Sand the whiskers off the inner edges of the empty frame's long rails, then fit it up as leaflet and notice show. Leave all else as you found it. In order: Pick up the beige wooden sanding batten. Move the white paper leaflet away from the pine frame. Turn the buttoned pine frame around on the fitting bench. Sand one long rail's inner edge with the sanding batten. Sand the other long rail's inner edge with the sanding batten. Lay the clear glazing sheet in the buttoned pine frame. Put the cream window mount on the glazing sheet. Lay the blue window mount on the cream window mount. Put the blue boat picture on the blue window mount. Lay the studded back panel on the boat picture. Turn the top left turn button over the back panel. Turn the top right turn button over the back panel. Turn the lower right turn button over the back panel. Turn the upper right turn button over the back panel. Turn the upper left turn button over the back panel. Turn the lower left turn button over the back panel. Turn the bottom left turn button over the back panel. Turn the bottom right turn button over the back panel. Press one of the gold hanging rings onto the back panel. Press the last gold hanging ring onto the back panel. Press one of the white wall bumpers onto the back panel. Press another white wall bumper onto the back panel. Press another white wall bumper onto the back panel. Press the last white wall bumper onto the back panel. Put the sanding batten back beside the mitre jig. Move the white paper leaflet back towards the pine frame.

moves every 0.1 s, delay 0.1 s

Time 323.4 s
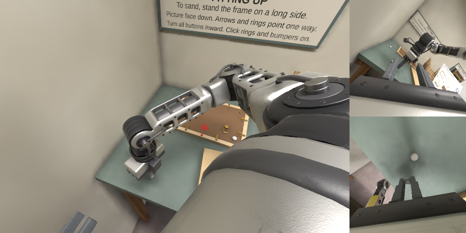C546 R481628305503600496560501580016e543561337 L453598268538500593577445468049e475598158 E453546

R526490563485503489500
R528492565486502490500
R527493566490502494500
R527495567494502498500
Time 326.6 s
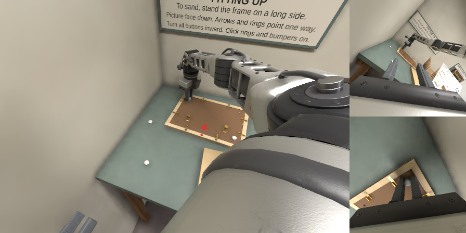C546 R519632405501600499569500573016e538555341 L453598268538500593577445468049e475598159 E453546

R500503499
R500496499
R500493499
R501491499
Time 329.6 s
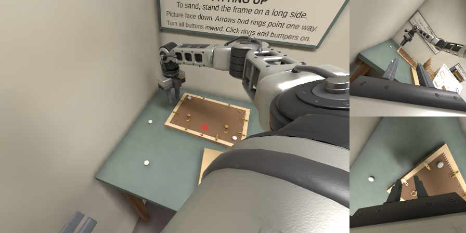C546 R494620382507600497582496556032e546549341 L453598268538500593577445468049e475598158 E453546

R461514462503521504500
R463513463503520504500
R471510470502516503500
R480507480501511502500
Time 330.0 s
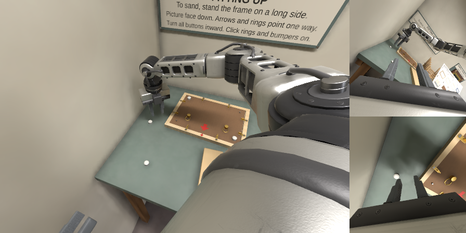C546 R478625366501600500595499530032e542553340 L453598268538500593577445468049e475598158 E453546

R490504490500506501500
hold
hold
hold
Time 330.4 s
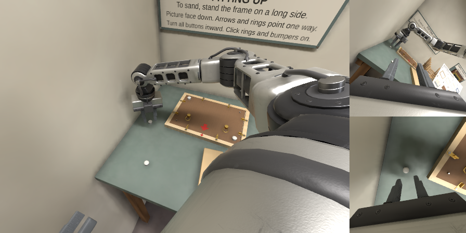C546 R474627363500600501597500523032e540554340 L453598268538500593577445468049e475598158 E453546

hold
hold
R501500501
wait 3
R499504502
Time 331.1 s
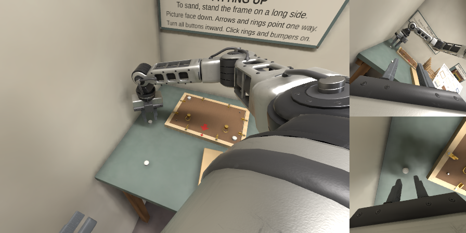C546 R474627363500600501597500523032e541554340 L453598268538500593577445468049e475598158 E453546

R498508504
R497513507
R497517509
R497516508
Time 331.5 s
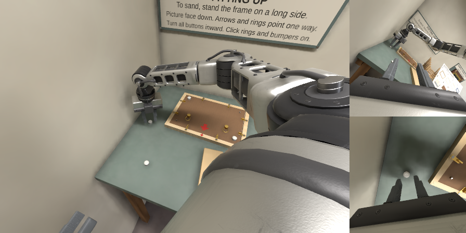C546 R473631365500600501597500523032e539555340 L453598268538500593577445468049e475598158 E453546

R498512506
R499506503
R500501501501500500468
hold
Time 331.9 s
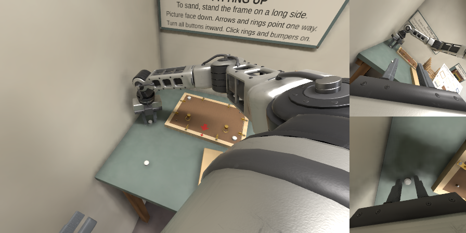C546 R473635367500600501597500523032e535557339 L453598268538500593577445469049e475598158 E453546

hold
hold
hold
R500496498
R501490496
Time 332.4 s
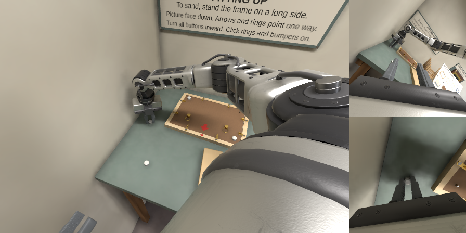C546 R473634367500600501597500523016e536557339 L453598268538500593577445468049e475598158 E453546

R505482494500498500500
R512477495500494500500
R528477502501482500500
R544480509501470499500
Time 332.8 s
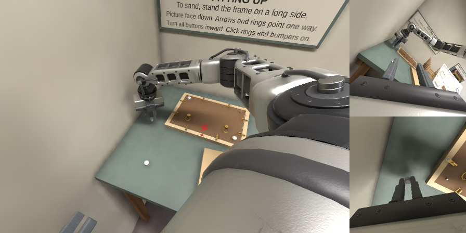C546 R479626366500600503594499535016e545552340 L453598268538500593577445468049e475598158 E453546

R552487505500463499500
R551493497499462500500
R540500496498467500500
R526504499498475500500
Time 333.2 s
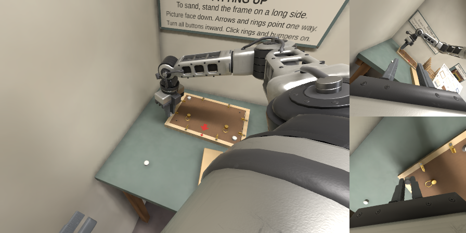C546 R498622366499600502567499574016e560547338 L453598268538500593577445468049e475598158 E453546

R512504501499486499500
R504501500500495499500
hold
R500500500
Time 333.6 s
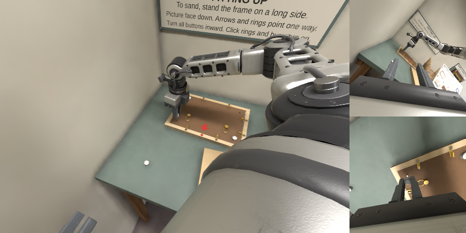C546 R503623366499600501553500585016e565545336 L453598268538500593577445468049e475598158 E453546

R500501500
R500506500
R500511500
R499514499
R499515500
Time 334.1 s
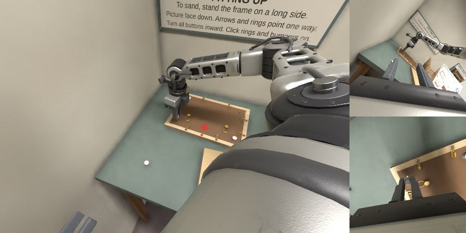C546 R503626366499600500553500585016e564546337 L453598268538500593577445468049e475598158 E453546

R500514500
R500512500
R500511500
R500514500
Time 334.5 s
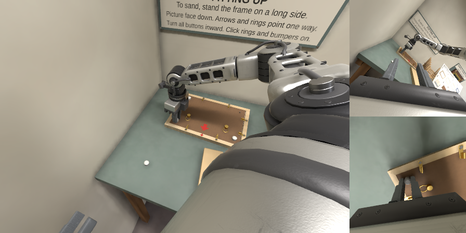C546 R502630366499600501553500585016e563548337 L453598268538500593577445468049e475598158 E453546

R501517500
R501519500
hold
hold
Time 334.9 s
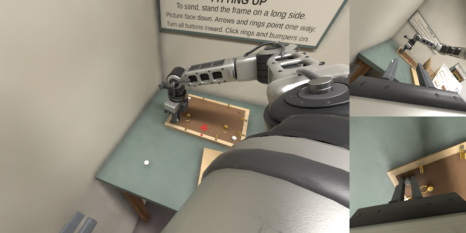C546 R502632367499600501553500585017e562549338 L453598268538500593577445468049e475598159 E453546

R501512499
R501509499
R501502499
R501496499
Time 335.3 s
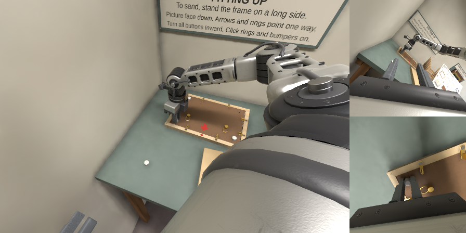C546 R502632367499600501553500585016e562549337 L453598268538500593577445468049e475598159 E453546

R501493499
R500490500
R500492501
hold
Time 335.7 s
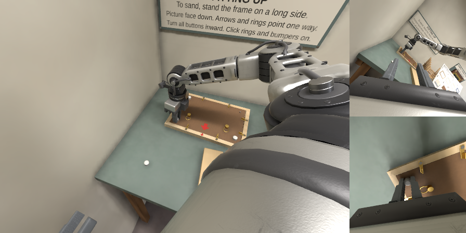C546 R502630366499600501553500585016e563548336 L453598268538500593577445468049e475598158 E453546

hold
R500500500
R500502500
R500503500
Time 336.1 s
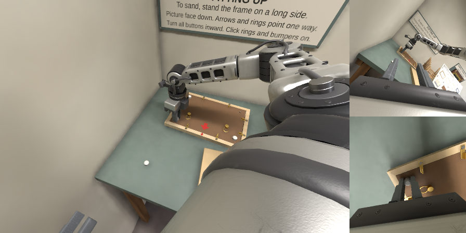C546 R502630366499600501553500585016e563548336 L453598267538500593577445468049e475598158 E453546

R500502500
R500501500
R500500500500500500510
hold
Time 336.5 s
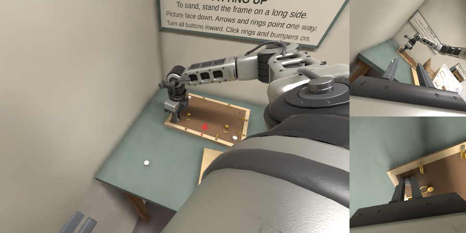C546 R502631366499600500553500585026e563548337 L453598267538500593577445468049e475598158 E453546

hold
hold
R500499499
R500493499
R500486500500500500506
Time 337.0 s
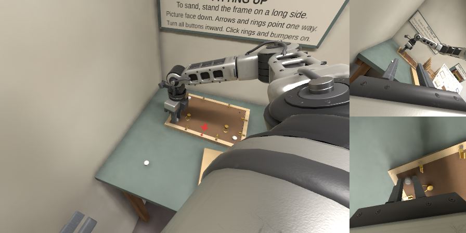C546 R502629366499600500553500585026e563548337 L453598268538500593577445468049e475598158 E453546

R500483500e505489500
R499483497500499499500
R495486483497493493500
R489490466494486487500
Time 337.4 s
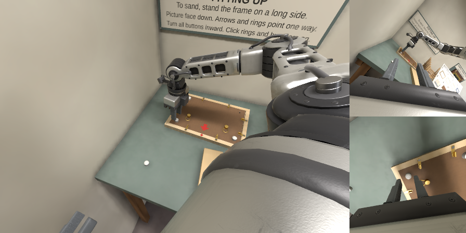C546 R502623365501600500552499586032e564545337 L453598268538500593577445468049e475598158 E453546

R480496450496475490500
R472502440498466497500
R468508435500461505500
R466512435501460510500
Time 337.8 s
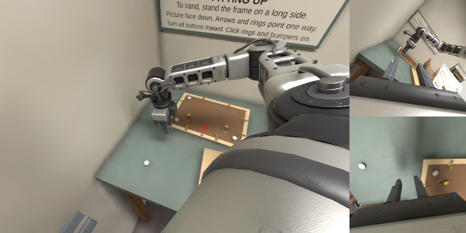C546 R492622343512599499513500599032e556547339 L453598268538500593577445468049e475598158 E453546

R468512439499464509500
R473511446497470505500
R484507468498483503500
R495502489499494501500
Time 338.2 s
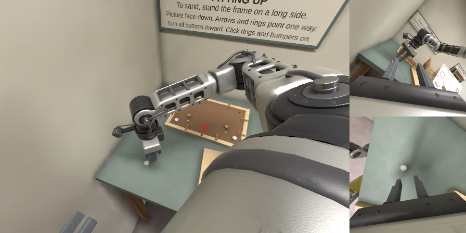C546 R480627318501600500464500593032e548554339 L453598268538500593577445468049e475598158 E453546

R500500499
hold
R500501501
R497505501
R494510501
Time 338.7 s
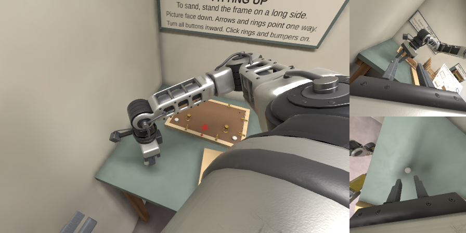C546 R479627317500600500462500592032e546555339 L453598268538500593577445468049e475598158 E453546

R491515499e489505500
R490516498
R491513498
R494509498
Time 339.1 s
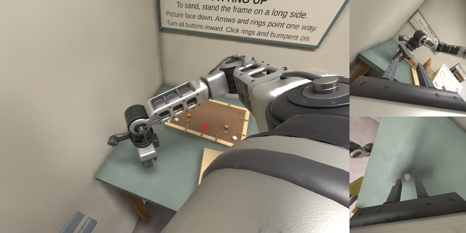C546 R475633317500600500462500593032e541558338 L453598268538500593577445469049e475598158 E453546

hold
R500501500500500500467
hold
hold
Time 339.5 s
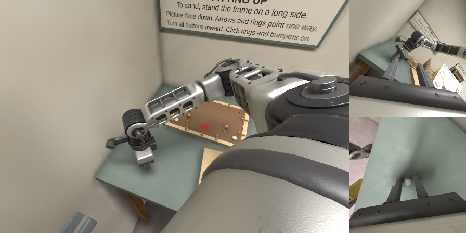C546 R474635316500600500462500593024e540559338 L453598268538500593577445468049e475598158 E453546

hold
R500499500
R502494501
R506487503500501500500
R516481508499504501500
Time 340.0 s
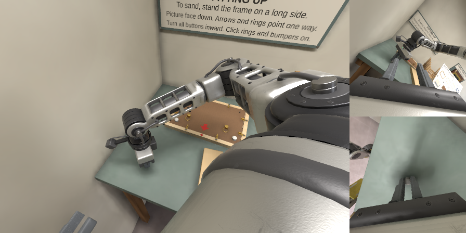C546 R475634316500600500462500593016e540558338 L453598268538500593577445468049e475598158 E453546

R528478515498509501500
R544482525495516501500
R556488534493523502500
R563492539492527502500
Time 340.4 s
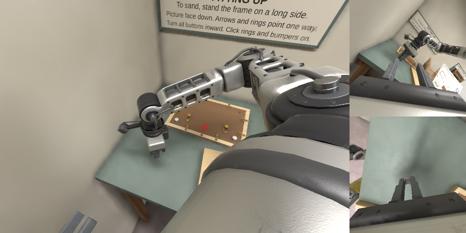C546 R487626323499600497475503597016e556551338 L453598268538500593577445468049e475598158 E453546

R565493540493528502500
R564494541495528501500
R565496541496528499500
R565499541497528497500
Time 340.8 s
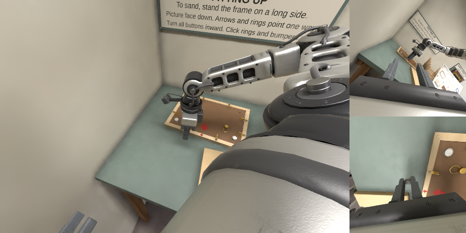C546 R517622342492599488521514597016e584533326 L453598268538500593577445468049e475598158 E453546

R565500542498528496500
R566500542498528496500
R566500542498529496500
R566501541498529496500
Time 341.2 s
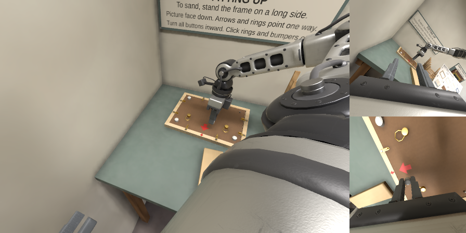C546 R542622358491599488555515582016e589528321 L453598268538500593577445468049e475598158 E453546

R564501540500528496500
R557502535506524493500
R548503528510518490500e503501498
R529502516508510492500
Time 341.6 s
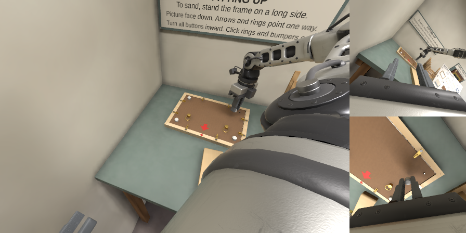C546 R572622376495600495586507550016e589528321 L453598267538500593577445469049e475598158 E453546

hold
R500501500501500499500
R499500500
hold
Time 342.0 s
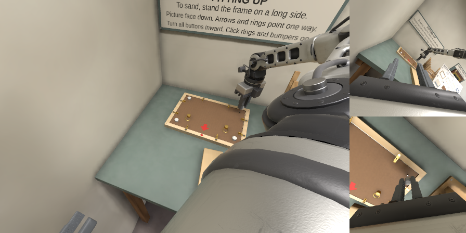C546 R577623379500600500589500546016e590528320 L453598268538500593577445468049e475598158 E453546

R500501500
R499505500
R499511500
R500514500
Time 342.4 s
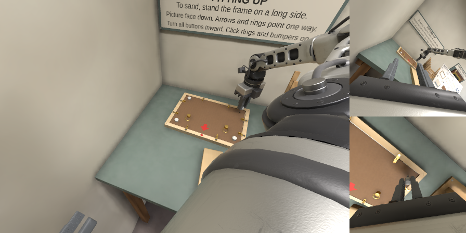C546 R577625379500600500589500546016e589529321 L453598268538500593577445468049e475598158 E453546

R500515500
R500514500
R500512500
R500512500
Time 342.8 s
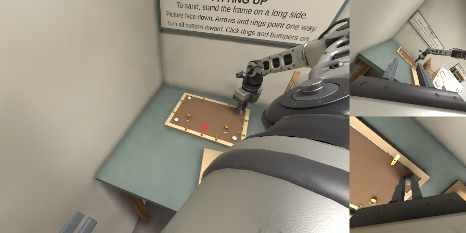C546 R577631379500600500589500546016e587531323 L453598268538500593577445468049e475598158 E453546

R500515500
R500517500
R500519500
hold
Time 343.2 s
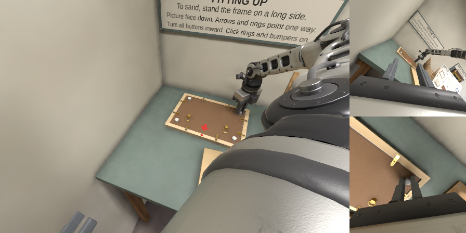C546 R577632380500600501589500545017e587532325 L454598268538500593577445468049e476598159 E453546

hold
R500512499
R500509499
R500503499
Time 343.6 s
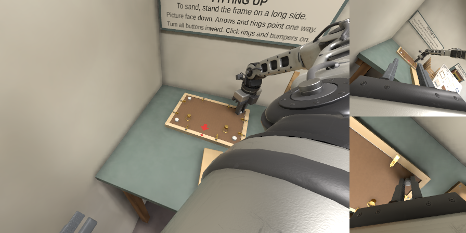C546 R577632380500600501589500545016e587532325 L454598268538500593577445468049e475598159 E453546

R500496499
R500493499
R500491499
R500492500
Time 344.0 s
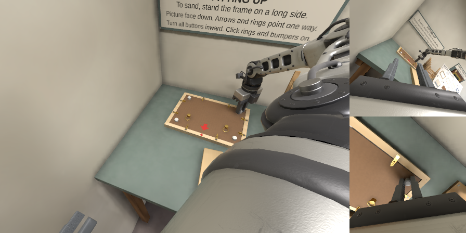C546 R577630379500600500589500546016e587531323 L453598267538500593577445469049e475598158 E453546

hold
hold
hold
R500500500
R500502500
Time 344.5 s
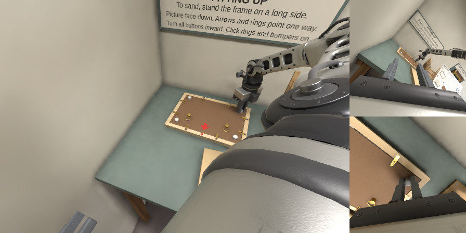C546 R577629379501600500589499546016e588530323 L453598267538500593577445468049e475598158 E453546

R500503499
R499502499
hold
R499499500500500500510
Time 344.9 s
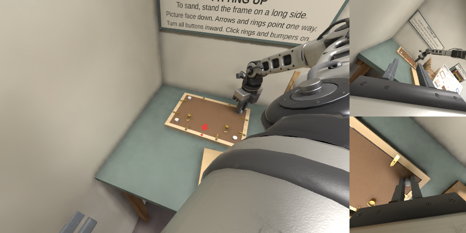C546 R577631379500600500589500546016e587531323 L453598267538500593577445469049e475598158 E453546

R500499500
R500499499499500500503
R501493499
R498484499500500501508
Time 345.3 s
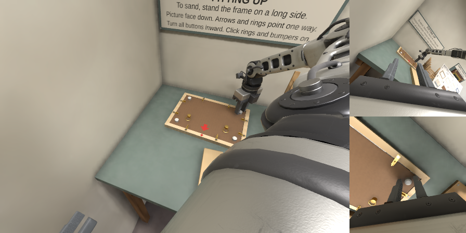C546 R577630379500600500589500546029e587531323 L453598268538500593577445468049e475598158 E453546

R490476490497497502500
R479472479493493503508
R465474466488488505500
R455478455485485506508
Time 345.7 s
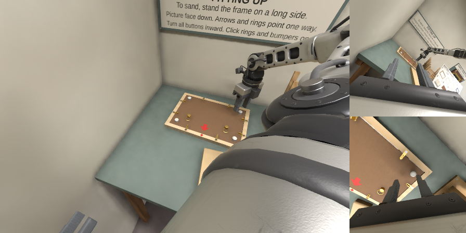C546 R572621375498600495587504550045e591527319 L453598268538500593577445468049e475598158 E453546

R450479449483484507500e503500497
R450479448482483507508e500503500
R450479449482483507500e496505505
R450479449482483507508e493508509
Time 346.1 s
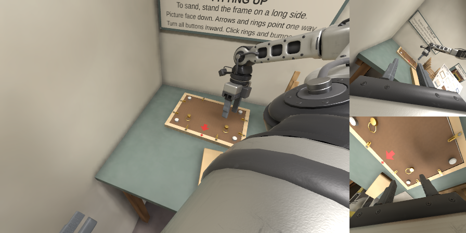C546 R552611354492595471572525565061e592525318 L453598268538500593577445468049e475598158 E453546

R449478449482483508500e490511512
R450478449482483508508
R451478450482484507500
R451477450482484507508
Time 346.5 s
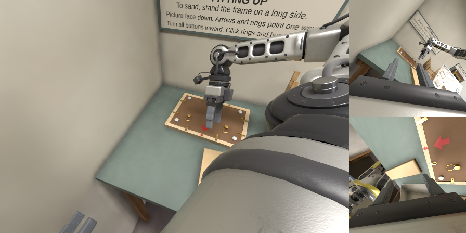C546 R530602333493584446550550571077e588529322 L453598268538500593577445468049e475598158 E453546

R452477450482483508500
R452477451483483508507
R453477452486484507500
R454478454490484505503
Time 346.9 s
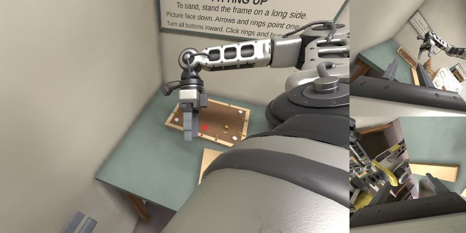C546 R507591309503565424523574564092e571540334 L453598268538500593577445469049e475598158 E453546

R456480456499484505500e448517519
R458482459509484505500e442509517
R460483462520485504500e434499515
R462484466527486504500
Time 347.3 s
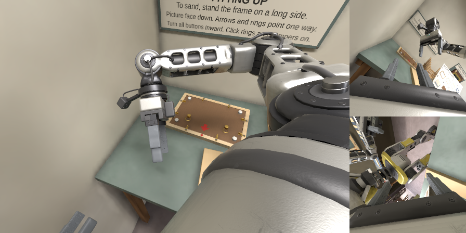C546 R490583292516566426504574567095e553545340 L453598268538500593577445469049e475598158 E453546

R469487474525489504500
R478491482518492503500
R489495491510496501500
hold
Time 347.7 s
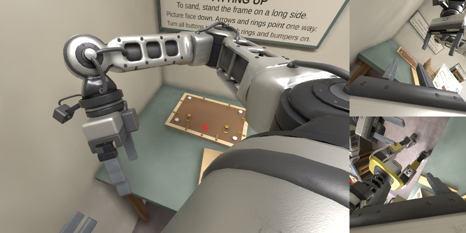C546 R476577280523588459486545588095e523540342 L453598268538500593577445468049e475598158 E453546

hold
hold
hold
B500500497
